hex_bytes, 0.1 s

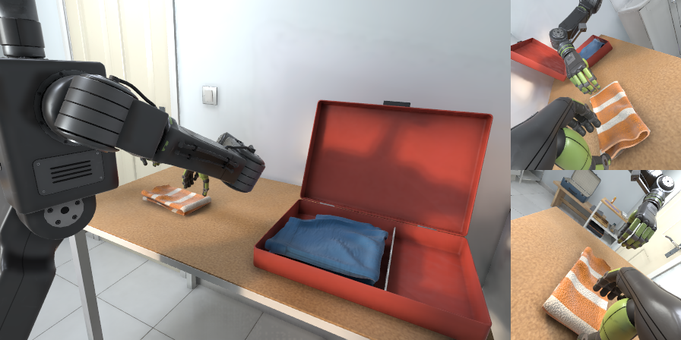R -199 419 987, -12 99 6, -85 -13 51, 67, tips 15 6 124, 21 88 125, 4 88 125, -13 89 122, -27 89 109. L -400 369 1118, 12 99 -6, -87 14 47, 42, tips 15 -18 124, 21 -75 125, 4 -75 125, -13 -76 122, -28 -77 110. Base. Camera 501, 1 33 95, 100 -4 0

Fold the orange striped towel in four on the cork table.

8008008008008008004B5800800800800800800800800800800800800800800800800800800800800800909800800800800800800800800800800800800800800800800800800
